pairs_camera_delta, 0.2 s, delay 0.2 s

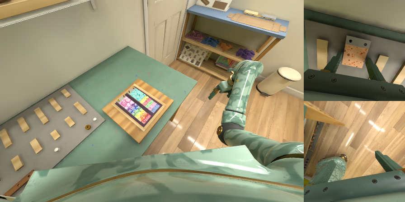R 415 -27 618, 0 52 86, 99 -9 6, 110. L -788 207 465, -1 52 85, 63 -66 41, 65. Base. Camera 531, 0 -52 -86

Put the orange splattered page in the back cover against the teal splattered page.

R: position x=+0 y=+0 z=+0 | L: position x=+0 y=+0 z=+0 rotation rx=+0.0 ry=-0.1 rz=+0.0 grip=-38 | base forward=+0 left=+0 turn_left=+0.0
